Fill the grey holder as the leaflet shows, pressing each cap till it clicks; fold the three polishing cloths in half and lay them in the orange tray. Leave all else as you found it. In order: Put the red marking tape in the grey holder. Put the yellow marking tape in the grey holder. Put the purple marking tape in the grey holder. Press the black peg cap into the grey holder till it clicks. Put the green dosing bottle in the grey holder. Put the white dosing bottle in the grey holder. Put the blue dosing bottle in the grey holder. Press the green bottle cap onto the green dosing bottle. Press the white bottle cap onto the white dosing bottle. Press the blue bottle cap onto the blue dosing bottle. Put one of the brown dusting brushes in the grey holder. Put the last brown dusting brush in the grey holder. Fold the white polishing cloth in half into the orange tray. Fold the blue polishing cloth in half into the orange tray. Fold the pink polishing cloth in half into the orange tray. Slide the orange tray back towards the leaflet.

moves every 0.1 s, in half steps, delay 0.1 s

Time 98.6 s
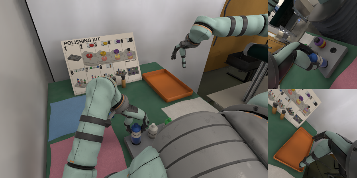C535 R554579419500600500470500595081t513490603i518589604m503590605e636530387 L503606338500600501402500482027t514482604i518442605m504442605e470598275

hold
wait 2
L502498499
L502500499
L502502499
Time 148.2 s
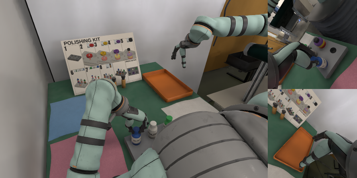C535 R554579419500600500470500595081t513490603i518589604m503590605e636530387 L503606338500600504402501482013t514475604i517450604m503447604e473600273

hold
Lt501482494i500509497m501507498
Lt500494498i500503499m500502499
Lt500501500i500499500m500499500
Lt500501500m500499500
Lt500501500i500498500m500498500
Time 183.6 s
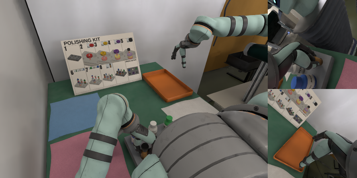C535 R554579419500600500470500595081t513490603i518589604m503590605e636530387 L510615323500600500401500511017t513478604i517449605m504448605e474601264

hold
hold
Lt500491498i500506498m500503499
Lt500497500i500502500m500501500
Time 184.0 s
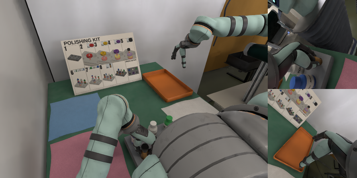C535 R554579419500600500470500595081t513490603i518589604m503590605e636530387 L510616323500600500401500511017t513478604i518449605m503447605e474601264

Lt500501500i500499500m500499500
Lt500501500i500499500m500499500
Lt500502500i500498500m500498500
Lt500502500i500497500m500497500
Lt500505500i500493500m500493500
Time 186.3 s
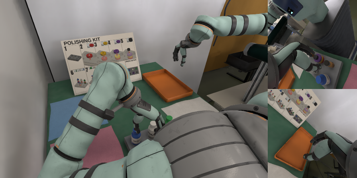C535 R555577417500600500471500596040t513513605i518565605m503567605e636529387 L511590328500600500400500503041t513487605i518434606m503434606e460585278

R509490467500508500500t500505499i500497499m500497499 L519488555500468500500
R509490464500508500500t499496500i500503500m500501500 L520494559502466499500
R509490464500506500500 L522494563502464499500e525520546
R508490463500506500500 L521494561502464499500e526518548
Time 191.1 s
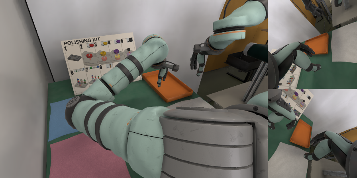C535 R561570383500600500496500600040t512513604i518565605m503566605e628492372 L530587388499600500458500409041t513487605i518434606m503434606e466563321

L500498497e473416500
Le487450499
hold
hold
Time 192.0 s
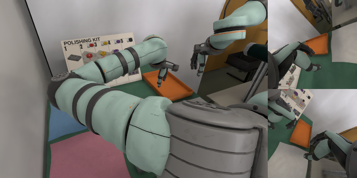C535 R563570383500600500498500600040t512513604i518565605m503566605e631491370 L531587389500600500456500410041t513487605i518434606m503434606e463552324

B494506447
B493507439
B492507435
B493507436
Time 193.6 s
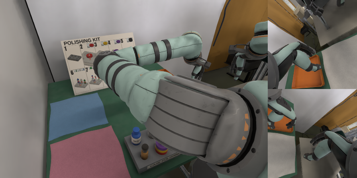C535 R595572374500600500537500593041t512512604i518566605m503566605e651492344 L568587393500600500428500431041t513487605i518434606m503434606e481552355

R483528468500518500500 L500506500
R478536459500524500500 L500508500
R476544451500528500500 L501510502
R473550448500530500500 L501510502500498500500
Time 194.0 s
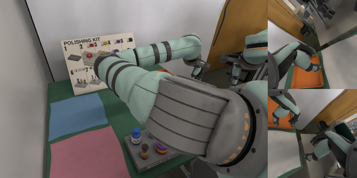C535 R591579368500600500550500587041t512512604i518566605m503566605e640496348 L568589393500600500428500431041t513487605i518434606m503434606e481554354

R473554448500532500500 L501516502
R474558452498532501500 L503522500
R481562462498522501500 L503534500
R488566472500512500500 L503546500
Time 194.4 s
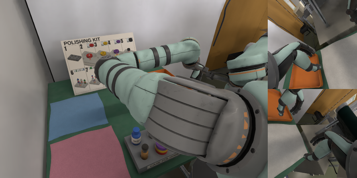C535 R585592357500600500568500573041t512512604i518566605m503566605e625506352 L568594394500600500429500430041t513487605i518434606m503434606e482558354

R494566485500506500500 L502556499
R500564493 L502560499
R502558496 L502558496
R503552498 L502552496
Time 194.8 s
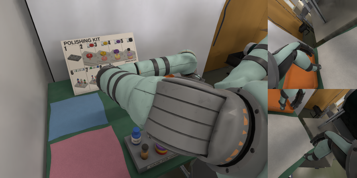C535 R584609354500600500571500570041t512512604i518566605m503566605e619518355 L568609394500600500429500430041t513487605i518434606m503434606e482566351

R502546499e493546507 L502546496
R500540497 L502540499
R502534496 L502534499
R502528499 L500530497
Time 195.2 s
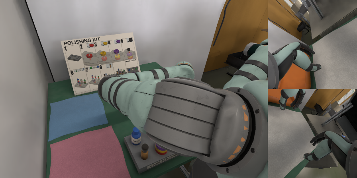C535 R584619354500600500571500570041t512512604i518566605m503566605e617526356 L568619394500600500429500430041t513487605i518434606m503434606e484572349

R502522499 L500522497
R502516499 L500516497
R500510497 L502510499
R502506496 L503504498
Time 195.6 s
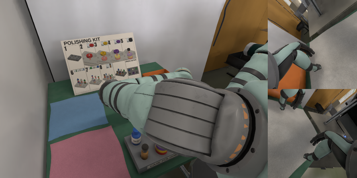C535 R584623355500600500571500570041t512512604i518566605m503566605e616530356 L568624394500600500429500430041t513487605i518434606m503434606e484574348

R503502498
hold
hold
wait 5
R503500498 L502500499
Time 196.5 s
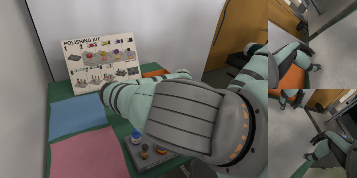C535 R584624354500600500571500570041t512512604i518566605m503566605e616530356 L568624394500600500429500430041t513487605i518434606m503434606e484574348

R503502498 L502504499
R502506499 L502508499
R502510499 L502510499
R502510499 L502510499
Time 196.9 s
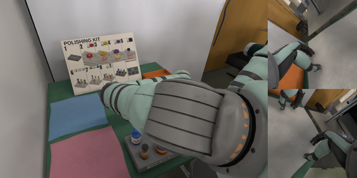C535 R584627354500600500571500570041t512512604i518566605m503566605e616532356 L568627394500600500429500430041t513487605i518434606m503434606e485575348

R502508499 L502508499
R502506499 L503506498
L502502496
R502500499 Lm500499500
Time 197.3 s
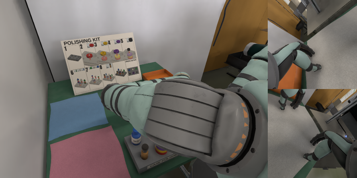C535 R584628355500600500571500570041t512512604i518566605m503566605e616533356 L568628394500600500429500430041t513487605i518434606m503434606e485576347

Li500499500
Rt501500500 L502500499
Rm500501500 Lt500501500i500499499
Rt501503500i500497500m500498500 Lt500497500i500504500m500503500
Rt500505500i500495500m500496500 Lt500495500i500505500m500505500
hold
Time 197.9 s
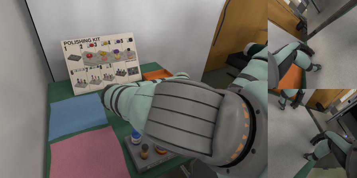C535 R584628355500600500571500570040t512513604i518566605m503565605e616533356 L568628395500600500429500430038t513486605i518436606m503435605e485576347

Ri500495500m500496500 Lt500495500i500506500m500505500
Rt500505500i500495500m500496500 Lt500495500i500506500m500506500
Ri500495500m500496500 Lt500495500i500506500
Rt500505500i500495500m500496501 Lt500495500i500507500m500506500
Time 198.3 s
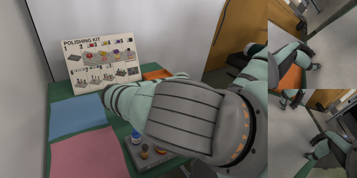C535 R584628355500600500571500570033t512515605i518563606m504559605e616533356 L568628395500600500429500430029t513482605i518441606m503441606e485576347

Rt500505500i500494500m500496501 Lt500494500i500507500m500506500
Rt500506500i500493500m500495500 Lt500494499m500506499
Rt500506500i500493500m500494500 Lt500494500i500503499m500506500
Rt500506500i500493500m500499500 L499502496t500495500m500505500
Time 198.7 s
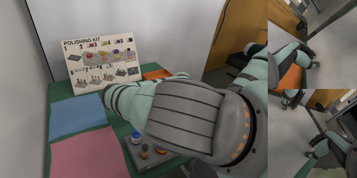C535 R584628355500600500571500570025t512519605i518558606m503555606e616533356 L568628395500600500429500430018t513475605i518442606m503448605e485576347

Rt500507499i500492499 Lt500496500m500505500
Rt500507500i500496499 Lt500495500m500506500
R500502497498500501500t500506500 Lt500494500m500506500
Rt500505500 Lt500493500m500506500
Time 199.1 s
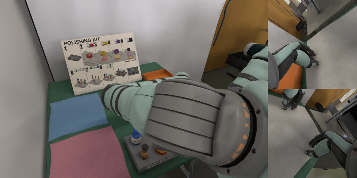C535 R584628355500600500571500570019t512526605i518557606m503557606e616533356 L568628394500600500429500430012t513473605i518444606m503454606e485576347

Rt500506499 Lt500492499m500506499
Rt500507499 Lt500497499m500506500
Lt500492497i500504499m500502499
Rt500505500 Lt501484495i500509498m501503498
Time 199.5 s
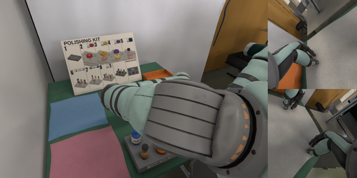C535 R584628355500600500571500570012t512532604i518556606m503557605e616533356 L568628394500600500429500430003t513470605i518447605m503460605e485576347

Lt502477491i500513496m501504497
R500500497t500504500 Lt502479491i499511496m501504497
Rt500506500 Lt501486493
Lt501488494i499507497
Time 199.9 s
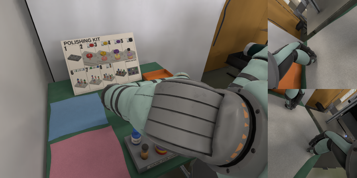C535 R584628355500600500571500570009t512534605i518555606m503557606e616533356 L568628394500600500429500430000t514459602i517452604m504461603e485577347

Rt500507499
Rt501510497i500494499m500496499
Rt502518493i499488497m500492498
Rt503523490i499485495m500490497
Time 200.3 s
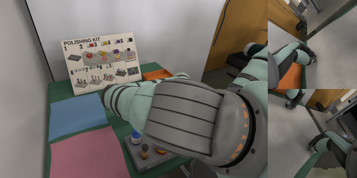C535 R584628355500600500571500570000t513543603i518549605m503554605e616533356 L568628394500600500429500430000t514459602i517452604m504461603e485577347

Rm500491497
Rm500493498
Ri499488495
hold
Rt504515493i499487495
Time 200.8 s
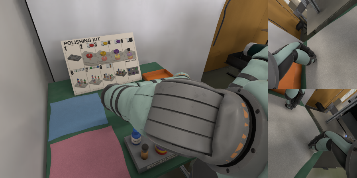C535 R584628355500600500571500570000t511546602i517549605m503549604e616533356 L568628394500600500429500430000t514459602i517452604m504461603e485577347

Lt499503503i501500502m499501502
R500496497 L502494499
R500492497 L502492499t499501502i500502501
R502486499 L503488498t499498500i500505500
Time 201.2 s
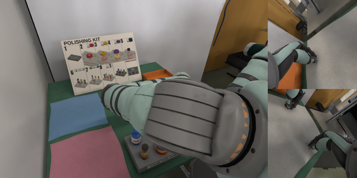C535 R584627354500600500571500570000t511546602i517549605m503549604e616533356 L568628395500600500429500430000t514461604i518451606m503462605e485576347

R503482498 L502482496i500507500
R503484498 L500482497i500507499
R502488499 L500486497i499508498
Rt504513493 L502492499t499500500i499504499m500496500
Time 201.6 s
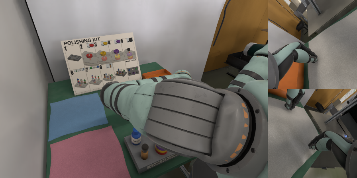C535 R584625355500600500571500570000t511546602i517549605m503549604e617530356 L568625394500600500429500430000t513462605i518454606m503462605e484575348

R500496497t503504497i500493498m501499500 Lt499501500
Rt502495500i501498500m500501501 L502496499
Rt501495500i501499500m500502501 Li500504499m500498500
Rm500501500 Lt500499499
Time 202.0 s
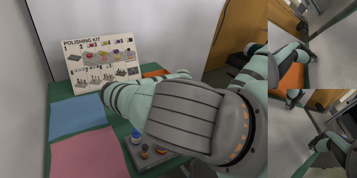C535 R584624355500600500571500570000t512541603i518549605m503550605e616530356 L568625394500600500429500430000t513464605i518456606m503459605e484575348

Lt500498499
Rt502507497i500495498m500497499
Rt503515493i499490496m500495498 Lt500497499i499503499
Rt501496502i500498501m500498501
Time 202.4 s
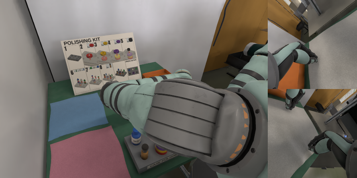C535 R584624354500600500571500570000t512543601i518547605m503549604e616530356 L568625394500600500429500430000t513464605i518456606m503458605e484575348

Rt500493502m500497501 Lm500501500
Ri500497501m500496501
Ri500495500m500495500
Rt501499500i500497499m500499499
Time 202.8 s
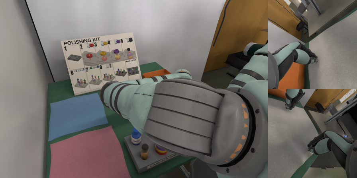C535 R584624354500600500571500570000t511536604i519544606m503545606e616530356 L568625394500600500429500430000t513464605i518456606m503459605e484575348

Rt502508497i499493497m501498498
Rt503515494i498490495m501496497
Rt502507498i499497498m500501500 Lt500503500i500498500m500494501
Rt501485502i501515502m500512502 Lt500518502i501480503m499481503
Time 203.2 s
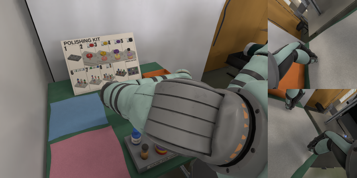C535 R584624354500600500571500570000t511539603i518543605m504545604e616530356 L568625394500600500429500430000t513465605i518456606m503458605e484575348

Rt501466502i501530502m500529502 Lt500530501i501472501m499467501
Rt501467502i501532501m500531500 Lt500531499i500473499m500473499
Rt500473499i499523499m500522499 Li499484497
Rt500487499i499510498 Lt500511498i499487497m501490498
